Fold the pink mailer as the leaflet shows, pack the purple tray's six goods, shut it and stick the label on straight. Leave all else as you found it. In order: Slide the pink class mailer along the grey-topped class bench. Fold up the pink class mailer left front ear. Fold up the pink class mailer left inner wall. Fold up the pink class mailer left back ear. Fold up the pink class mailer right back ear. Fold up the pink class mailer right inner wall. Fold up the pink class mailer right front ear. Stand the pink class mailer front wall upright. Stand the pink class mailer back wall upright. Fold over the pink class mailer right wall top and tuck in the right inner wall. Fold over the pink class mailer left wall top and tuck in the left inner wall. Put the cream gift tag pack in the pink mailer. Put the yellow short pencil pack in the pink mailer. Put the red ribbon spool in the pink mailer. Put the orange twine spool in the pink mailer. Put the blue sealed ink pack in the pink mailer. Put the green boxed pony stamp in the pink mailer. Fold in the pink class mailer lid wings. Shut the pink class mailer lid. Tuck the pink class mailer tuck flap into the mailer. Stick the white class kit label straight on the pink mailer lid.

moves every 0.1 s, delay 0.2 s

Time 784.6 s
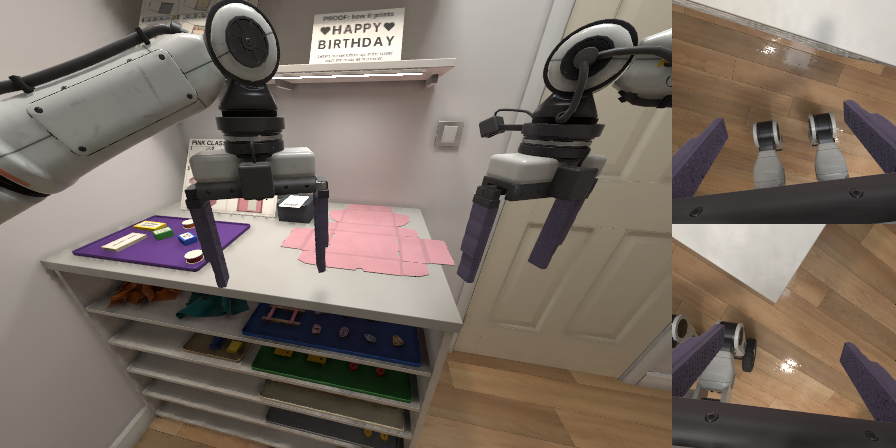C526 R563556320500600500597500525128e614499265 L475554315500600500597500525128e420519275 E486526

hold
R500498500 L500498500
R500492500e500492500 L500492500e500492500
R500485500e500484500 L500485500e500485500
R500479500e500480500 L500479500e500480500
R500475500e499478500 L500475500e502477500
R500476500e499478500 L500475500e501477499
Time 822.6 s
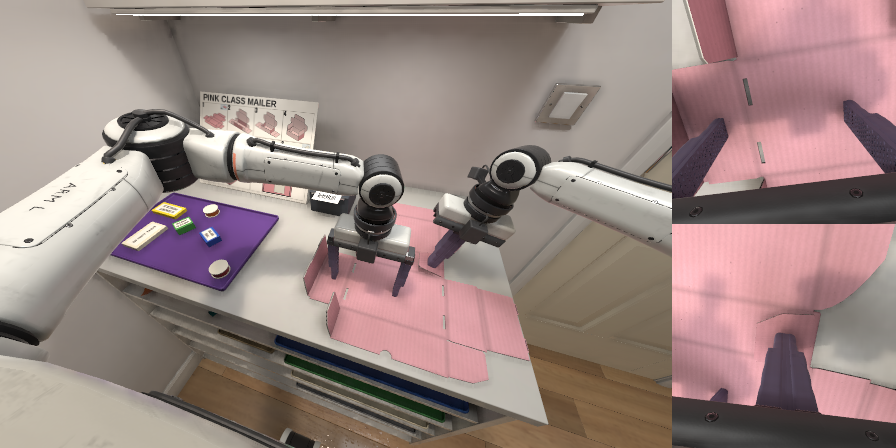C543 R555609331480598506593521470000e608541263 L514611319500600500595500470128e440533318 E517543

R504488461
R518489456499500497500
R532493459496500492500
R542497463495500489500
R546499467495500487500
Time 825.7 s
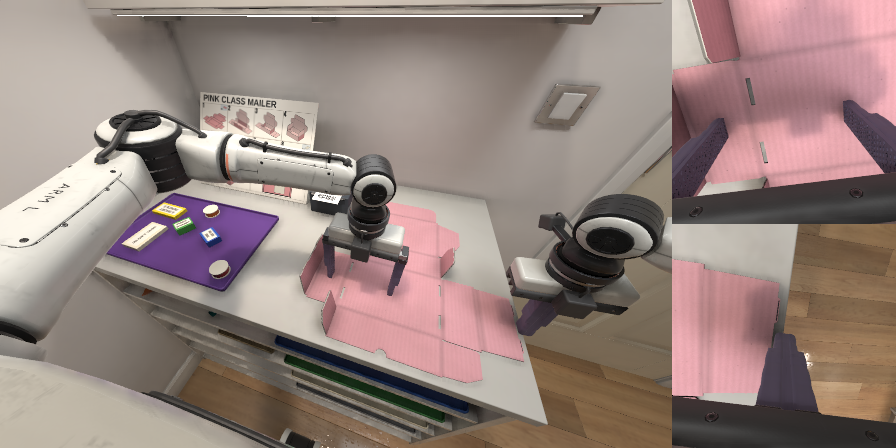C543 R590612294514599495594486469000e626537238 L511612320500600501595500469127e437533318 E517543

R494499503501500504500
R494496503503500507500
R495493502503500509500
R493490503503499510500
R491487504504499510500
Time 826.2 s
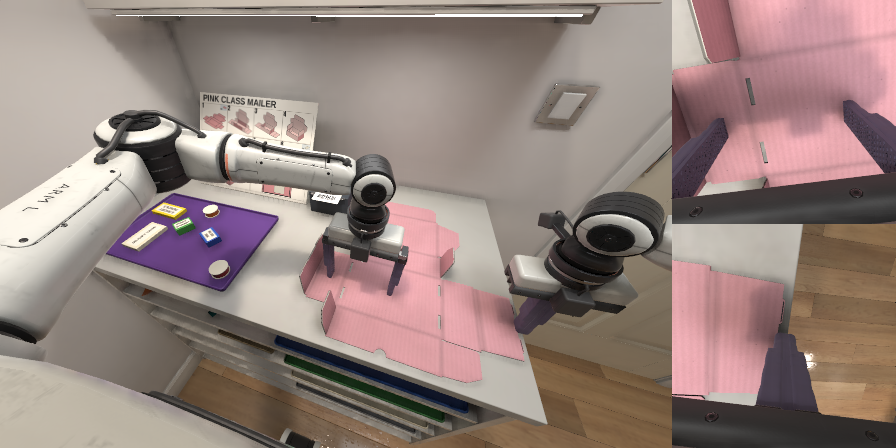C543 R588611295510599497594489469000e626537237 L511612320500600500595500469127e437533318 E517543

R490485504504500510500
R487484505503500509500
R483485506503500508500
R476489509503500508500
R469494511502500507500e496497511
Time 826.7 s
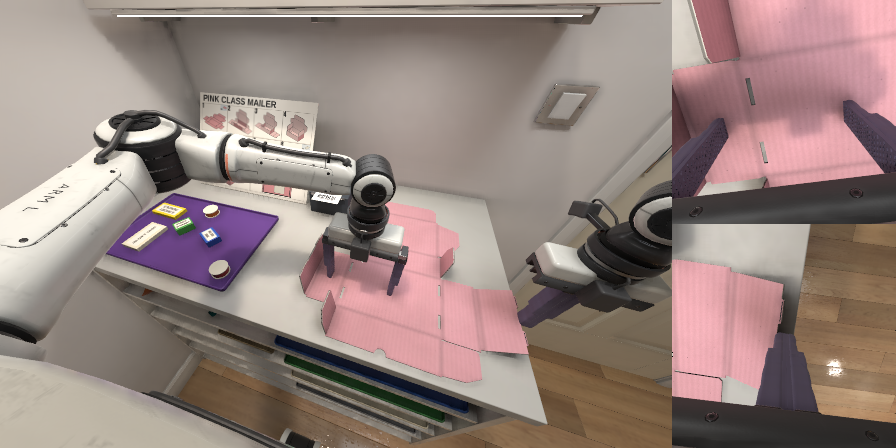C543 R586604296495600502595505469000e629536231 L511612320500600501595500468127e437533318 E517543

R463501513502499506500e494499517
R465507513501499505500e494503517
R471511510502500505500
R476519509502500505500
R481525507
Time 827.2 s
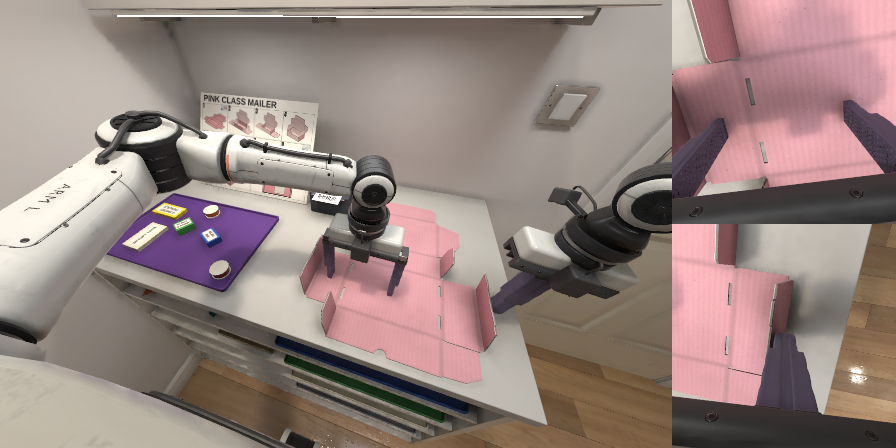C543 R571601300485599505594516470000e626536237 L511612320500600500595500468127e437533317 E517543

R485526506
R491516504
R495504499
R492494484499500499500
R487486466497500496500
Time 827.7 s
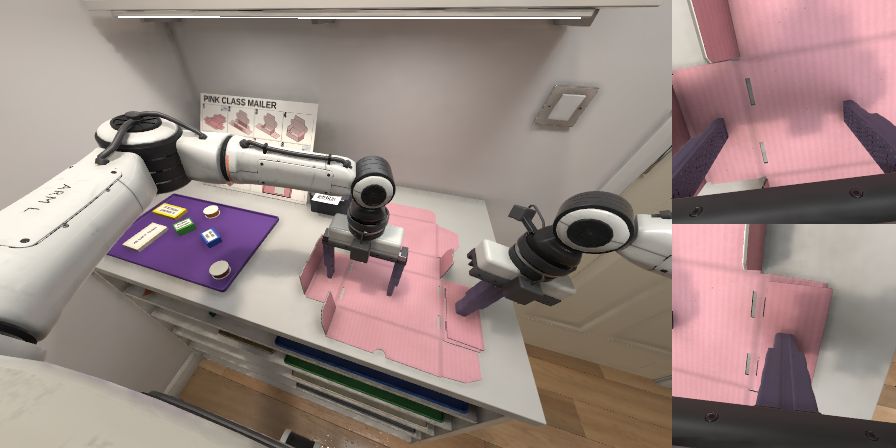C543 R562611303481598507593520470000e624541242 L511612320500600501595500468127e437534318 E517543

R488486457497500494500e504488495
R491493455497500492500e502489497
R501499462496500489500e498490503
R512502473494500487500e495492509
R520506484494500486500
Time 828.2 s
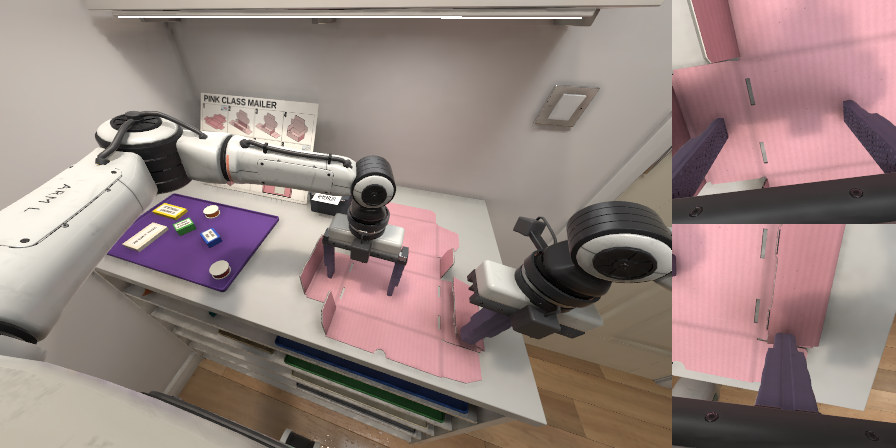C543 R557606286490599504595510469000e625537240 L511612320500600500595500468127e437534318 E517543

R521510491495500487500
R513508496497500492500
hold
R501501501
hold
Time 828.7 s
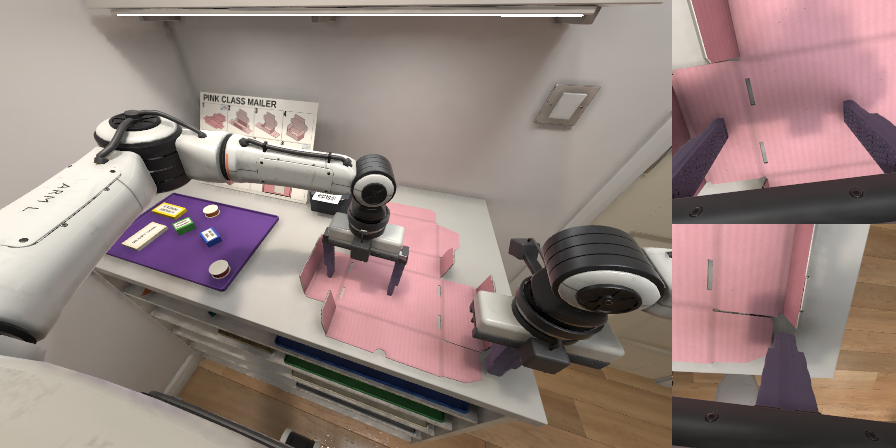C543 R565609277513599497594487469000e623534244 L511612320500600500595500468127e437533317 E517543

R500502501499500500500
R498508501
R497513501
R496510502
R495504502
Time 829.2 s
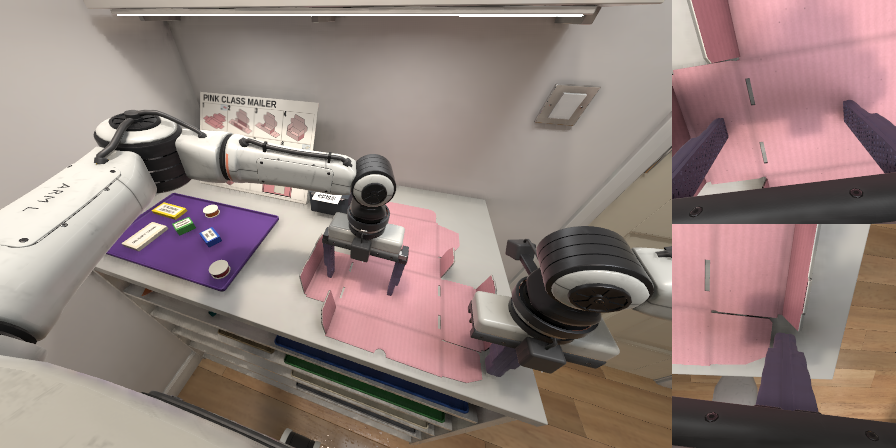C543 R565610277513599496594486469000e622535245 L511612320500600501595500468127e437533318 E517543

R494502503
R493502503
R493499503502500504500
R494497503503500508500
R495493503503500509500
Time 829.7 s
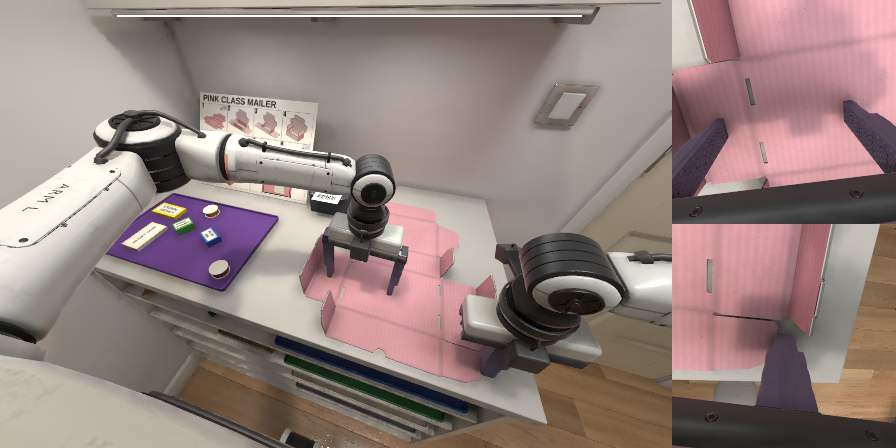C543 R563612277515599495594484469000e620536248 L511612320500600501595500468127e437533318 E517543

R494490504504500510500
R492487505504500511500
R491485505504500510500
R487485506504499509500
R483486508503499509500
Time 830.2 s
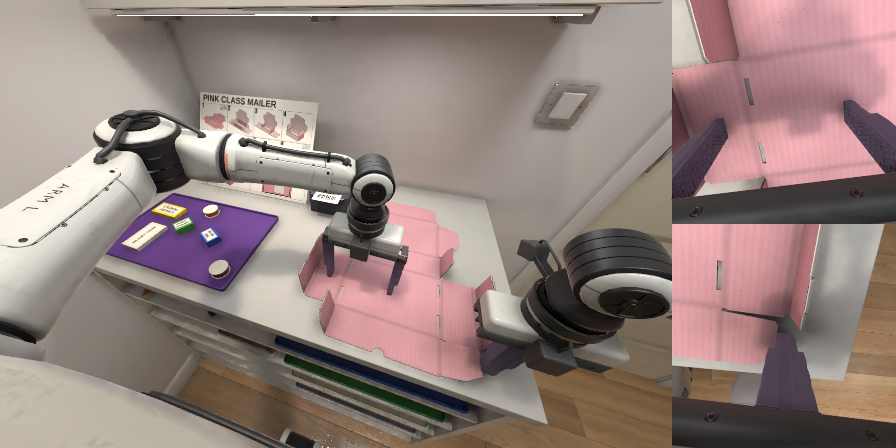C543 R562608277501600499595499468000e625536239 L511612320500600501595500468128e437533318 E517543

R476490510503500508500
R470495512503500506500
R465501514502499506500e489499523
R464507515502499507500
R471511511502500506500
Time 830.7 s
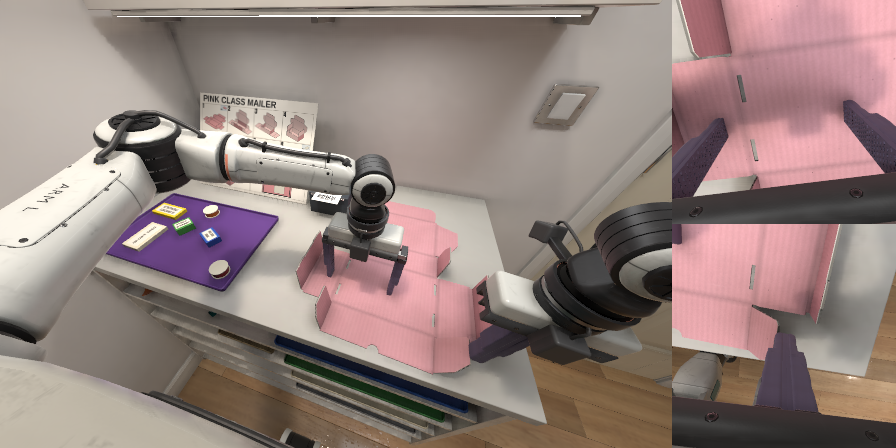C543 R553600280489599504594512468000e625534240 L511612320500600501595500468127e437533318 E517543

R477516508502500505500
R484519506
R490518505
R495511503
R498502497499500501500
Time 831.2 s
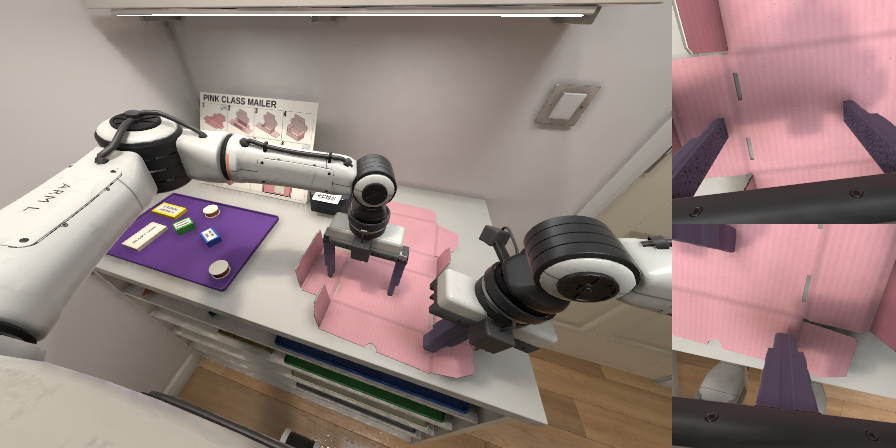C543 R538607285481598506593520470000e620538249 L512612320500600501595500468127e437533317 E517543

R497494477494499500500
R496489460489499498500
R507490463486499494500
R518495475486499491500
R515499488491499494500e499492502
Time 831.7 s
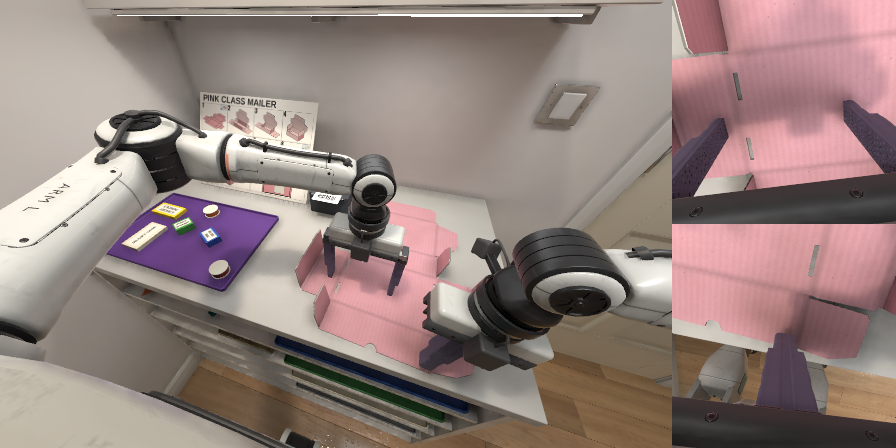C543 R536607276481598498594517469000e619539251 L511612320500600501595500468127e437533318 E517543

Re499495501
R501500500
hold
R500496501
R500478501
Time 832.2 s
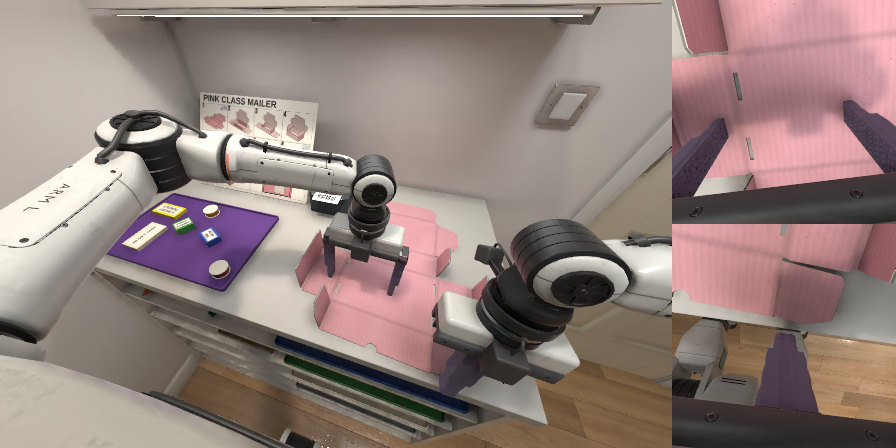C543 R541606269490598485595505469000e618536252 L511612320500600501595500468127e437533318 E517543

R503461502501500499500
R516463506502501494500
R529474510503501490500
R539488515505502487500
R543500517506502485500
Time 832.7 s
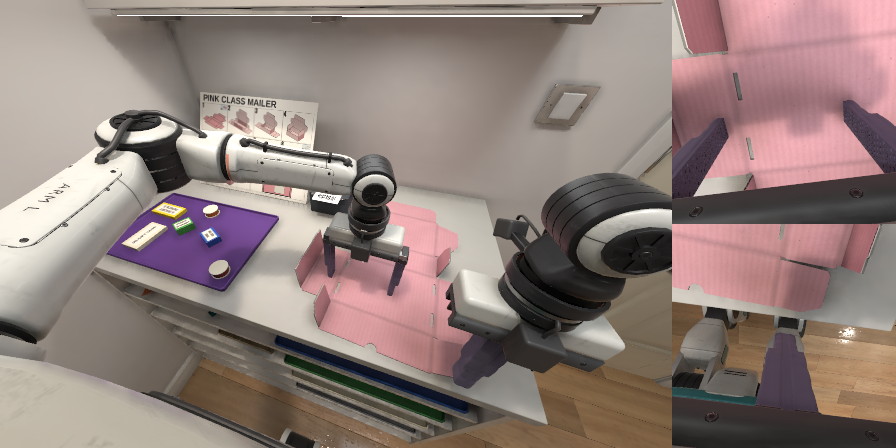C543 R544593270494599487595502468000e618529251 L512612320500600501595500468127e437533318 E517543

R530514511504501489500
R513525505502501495500
R503529502
R500529502e498510504
R499528501
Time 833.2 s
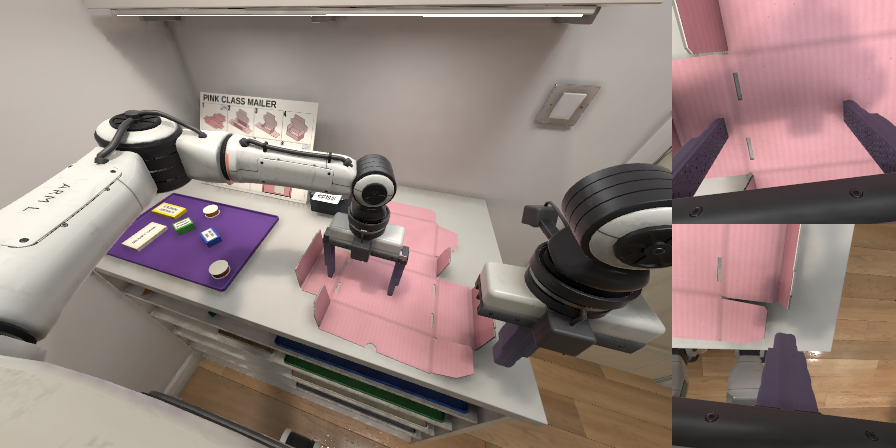C543 R560595276512599495593487465000e620528248 L511612320500600501595500468127e437533318 E517543

R499526501
R500516501
R500506501
hold
hold
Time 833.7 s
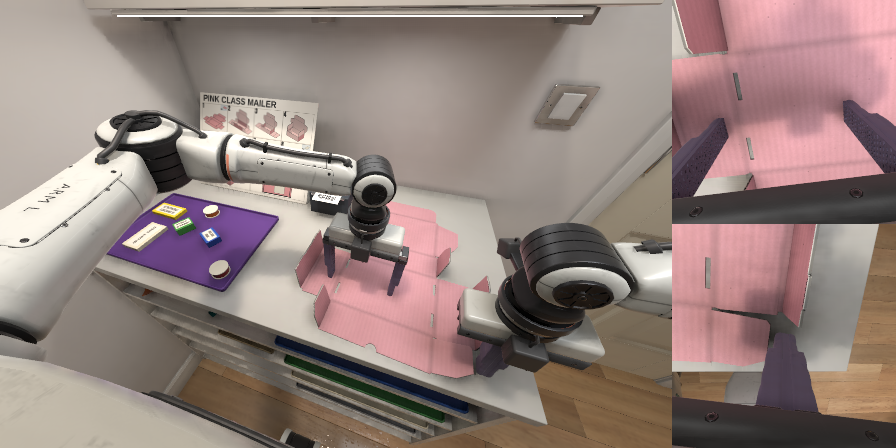C543 R560609277513599495593486465000e620534249 L511612320500600501595500468127e437533317 E517543

R500507501
R499513501
R497510502
R495503503
R493502503
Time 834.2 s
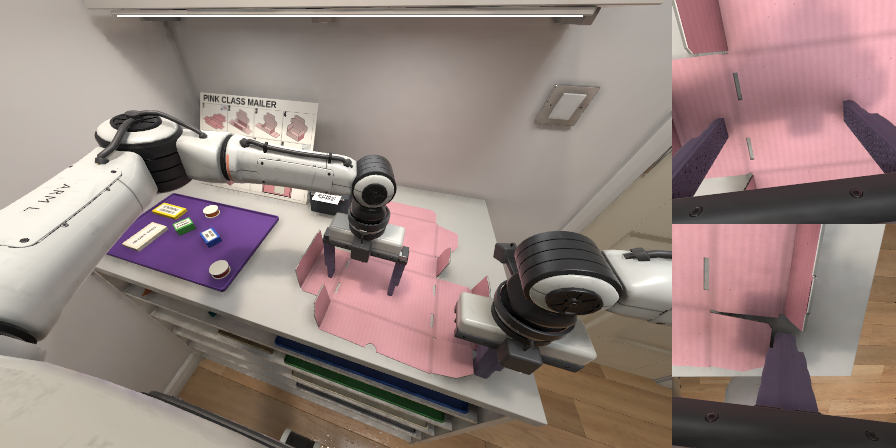C543 R560612277513599495593486465000e619536249 L511612320500600501595500468127e437533318 E517543

R494502503
R494499503501500503500
R495496503503500506500
R496494502504500509500
R496491502504500510500
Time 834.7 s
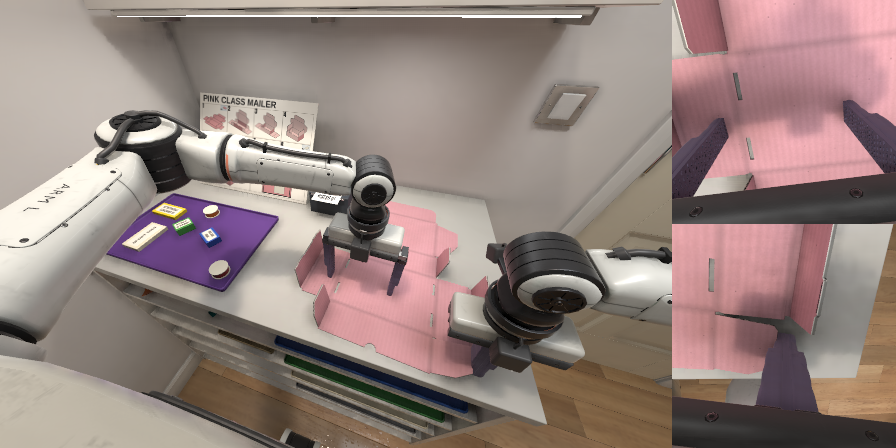C543 R558612277512599495593487465000e618536251 L511612320500600501595500468127e437533318 E517543

R495488503503500509500
R494486503503500508500
R492486504503500507500 L499508499
R488487506503500507500
R481490508502500506500
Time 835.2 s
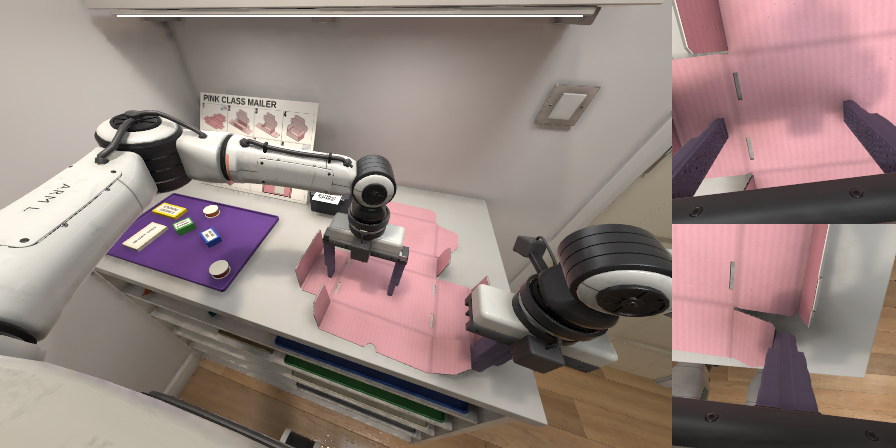C543 R556606278496600502594504465000e624535241 L512612320500600501595500468127e437533317 E517543

R476493510501500505500
R471497512501500504500e488497522
R470502513502500504500
R473510512502500504500
R478518510502500504500
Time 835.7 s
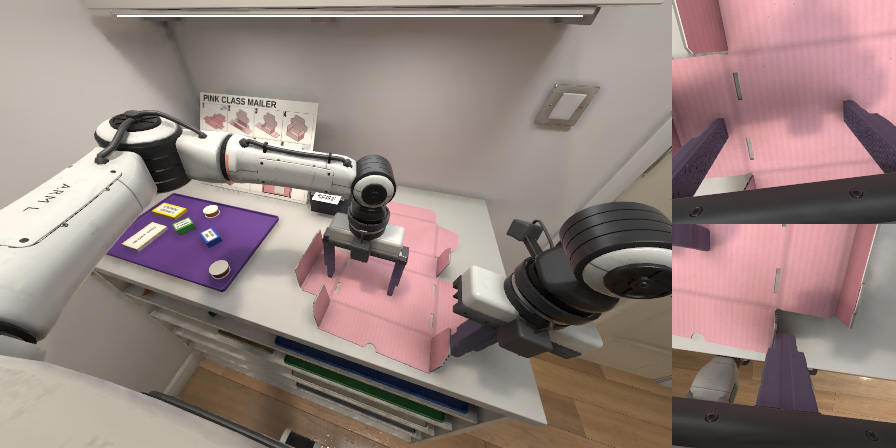C543 R545601282486599505593515465000e622534246 L511612320500600501595500468127e437533318 E517543

R484521507501500503500
R490519504
R496511502
R498502497499500500500
R495494478494499500500
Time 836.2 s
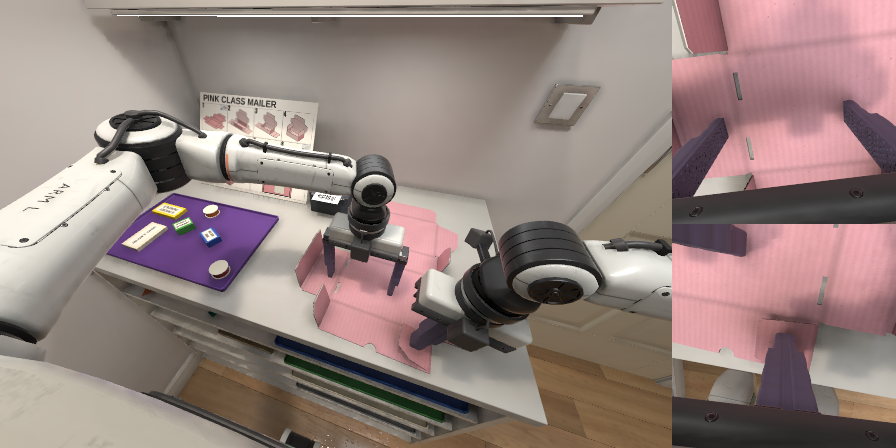C543 R534609287481598507592521466000e616539253 L511612320500600501595500468127e437533317 E517543

R493489459488498499500
R505491462486498495500e498490504
R518496474486499492500
R515498487491499494500
hold
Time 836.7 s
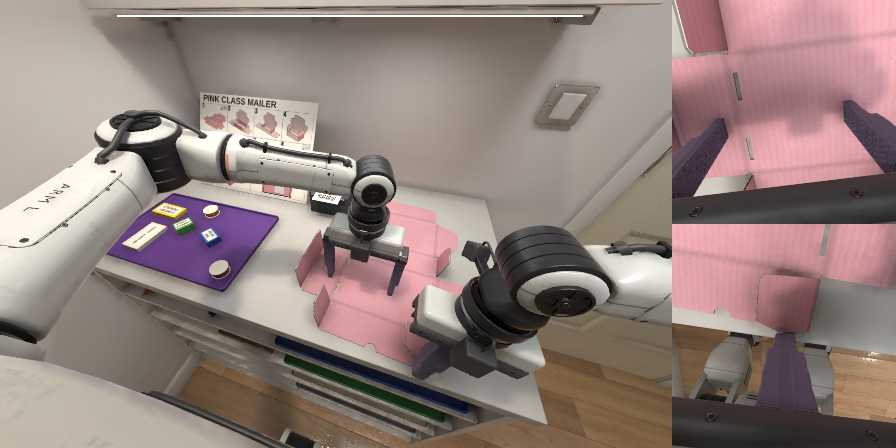C543 R533607273484599493593513465000e615538255 L511612320500600501595500468127e437533318 E517543

hold
hold
hold
hold
hold
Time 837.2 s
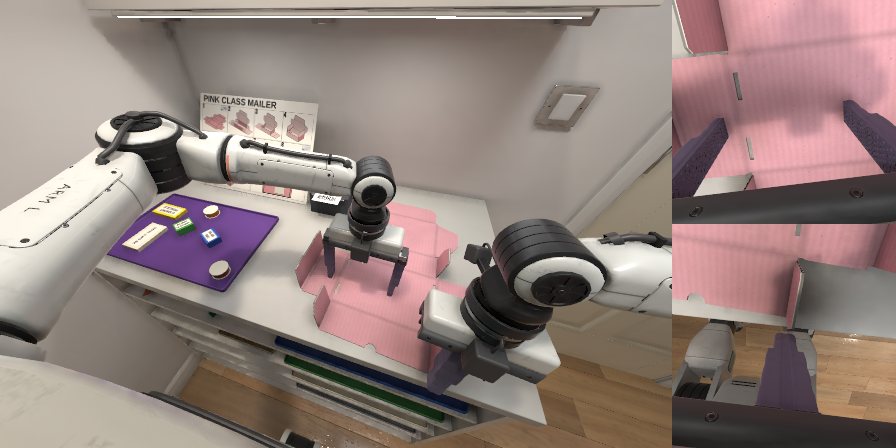C543 R537606270489598486594505465000e615537255 L511612320500600501595500468127e437533318 E517543

hold
R501501504 L499511499
R502501507 L499514499
R503501508 L499515499
R503500509
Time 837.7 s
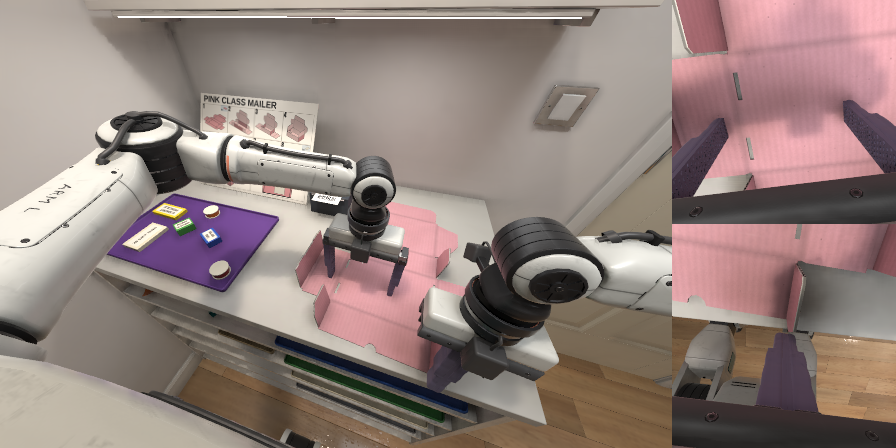C543 R537607271490598486594505465000e615537256 L512612320500600501595500468127e437534318 E517543

R504498510
R504496511500501500500
R505494512
R504492513
R504490514
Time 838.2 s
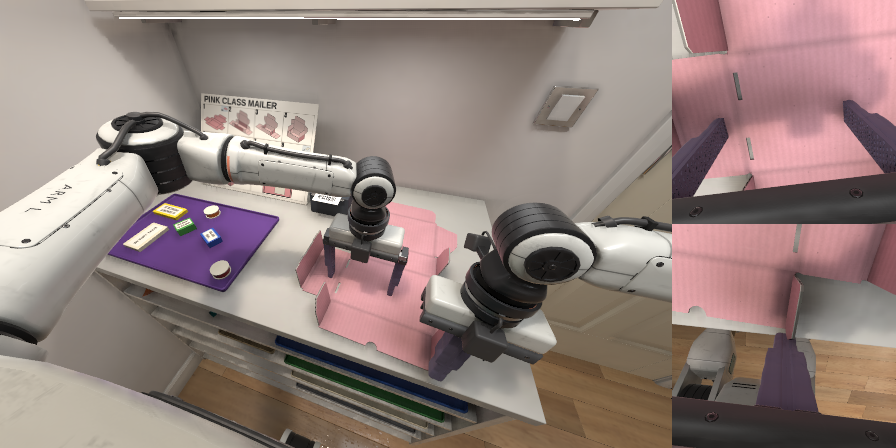C543 R539605275489598484593505465000e615537256 L512612320501600501595500468127e437534318 E517543

R506489514
R506488516
R507487518502500499500
R508489521504500498500
R509492523505500498500
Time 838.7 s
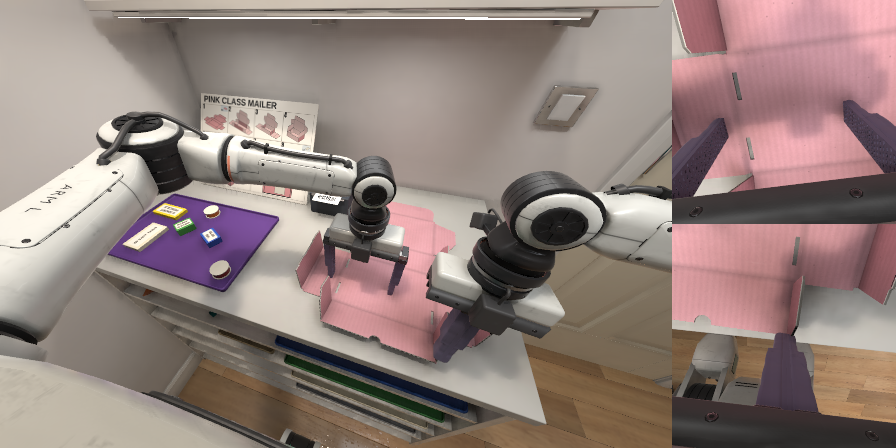C543 R540599280489598484593505465000e615534256 L512612320501600501595500469127e437534318 E517543

R510495525505501498500
R510499526505501498500
R510503526505500498500
R510506524505500498500e497497502 L498514498
R509506521 L498511498
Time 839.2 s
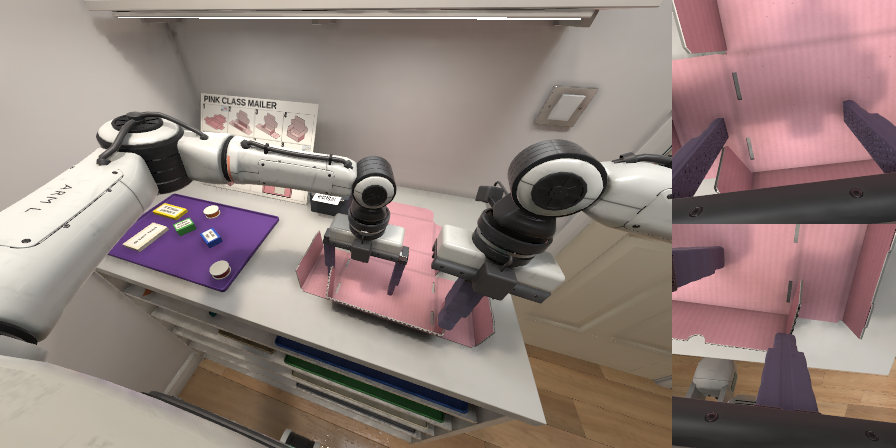C543 R545596291492599492593505464000e614532257 L512612320501600501595500469127e437534318 E517543

R507505517 L498507498
R504504510
hold
hold
L495491514505502498460
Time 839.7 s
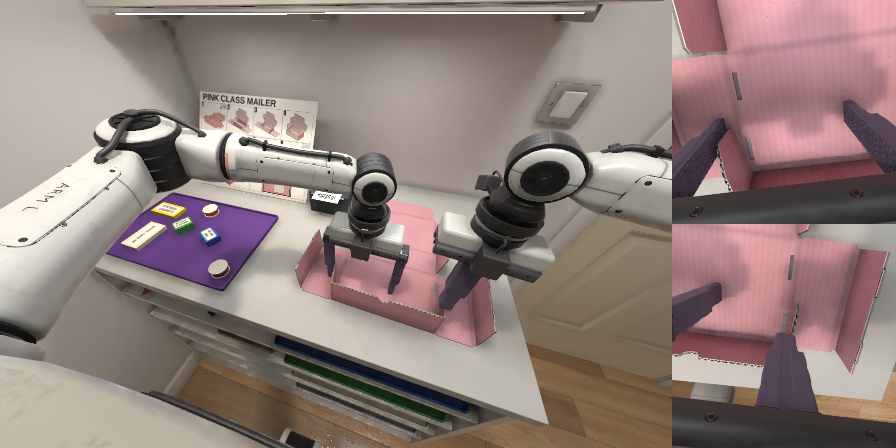C543 R548596299493600495593505464000e613530258 L512611320500600501595500469127e437533317 E517543

L492475529512503496460e483482498
L492466530518502494460e476476496
L492468520521501492500e474479494
L492473513523500492500
L493477511524500492460
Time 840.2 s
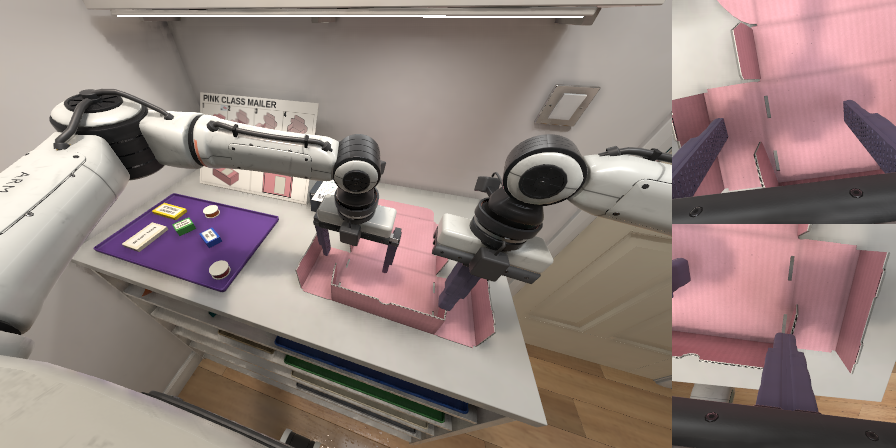C543 R548597299493600495593505465000e613531257 L508601330507597521594500467125e430527316 E517543

L495486509523500492460
L496495507523500491460
L497500505523500491460
L499503504523500492460e507516504
L500507504524500492463e514522506
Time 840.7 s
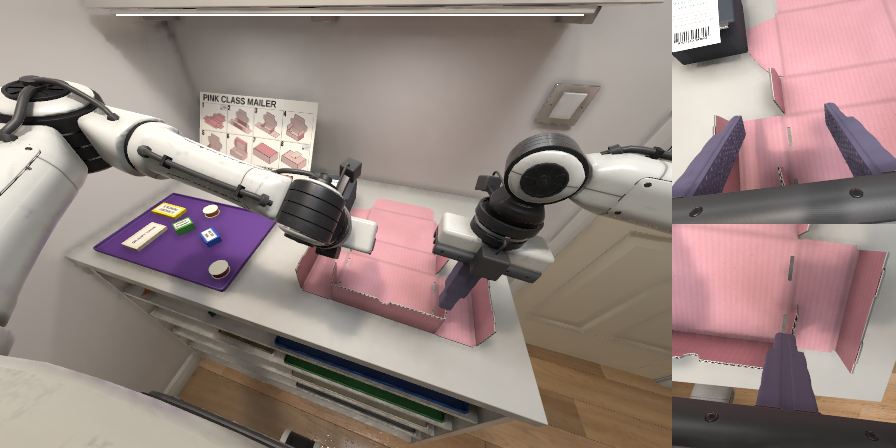C543 R548597299493600495593505465000e613531257 L505592335522576561594500466083e420524314 E517543

L500512503523500492500e518530506
Re500502500 L500525502517500493500e517535504
L500535502510500496500e514535502
L501527503e508523500
L502514505e503508500
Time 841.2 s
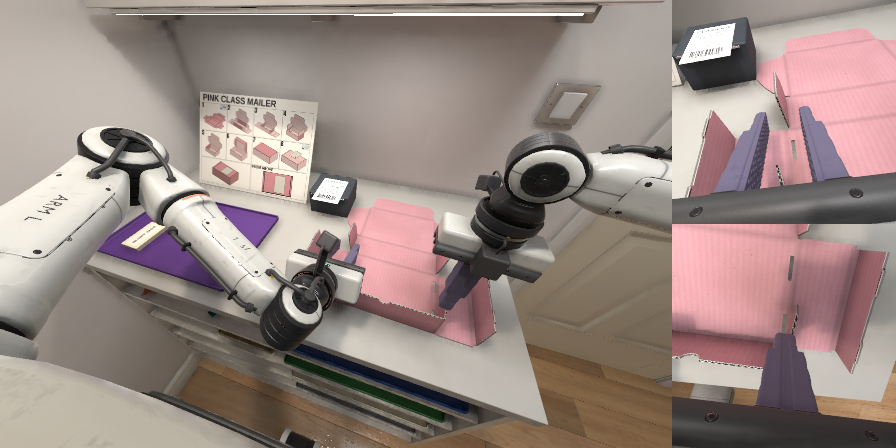C543 R548597299494600495593504465000e613531257 L504601336530544584594500467035e426538316 E517543

L502508506500500500500e500503500
L501508506e501503500
L500507505
hold
hold
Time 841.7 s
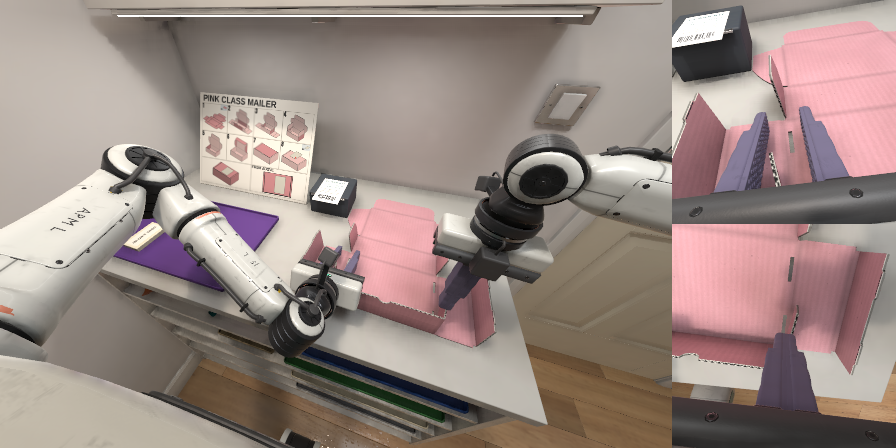C543 R548597299494600496593504464000e613531258 L505607338531543585594499467034e428544317 E517543

hold
R503487510499500500534
R508474522
R513480535499499499500
R516494544498499499500
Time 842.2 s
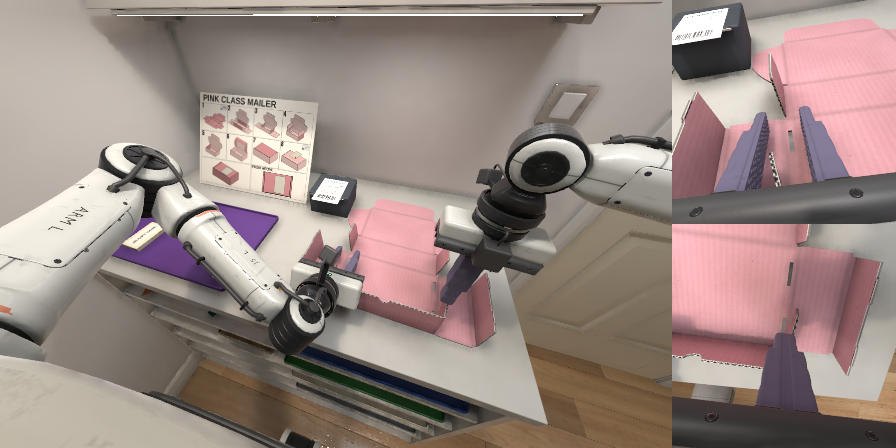C543 R549593302494600495593504464000e612530258 L505607338531544584594499466034e428543317 E517543

R518500548498499499500
R519501549498499499500e474499522
R518505548498499499500e470499522
R516512544497499499500
R511528530494500501500
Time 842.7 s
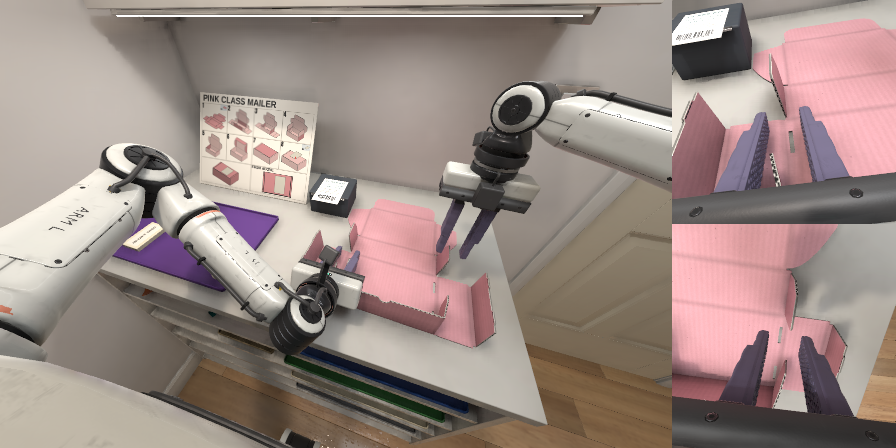C543 R558590326494599490594502466034e601529267 L505608338530544584594499467034e428543317 E517543

R506540516492500502500
R502540505495500501500
R499533500498500500500
R500519499
hold
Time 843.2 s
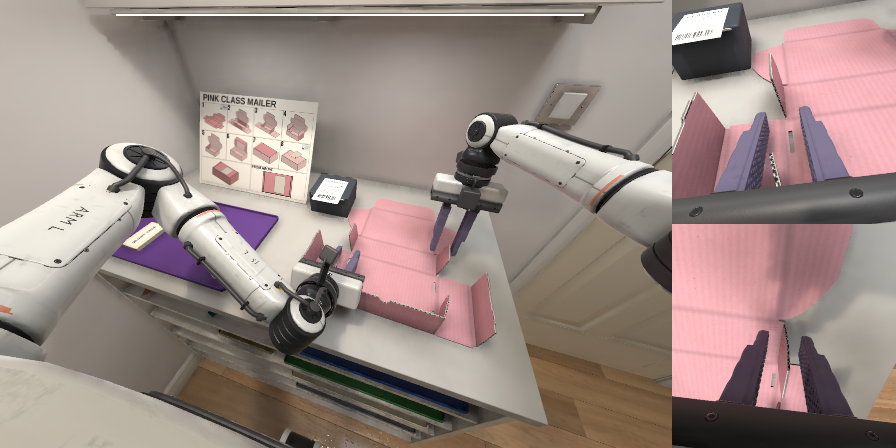C543 R562606337492597479594500466034e584537278 L505607338530544584594499467035e428543316 E517543

R500501501
hold
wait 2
R499501501500500500466
hold
R498501502
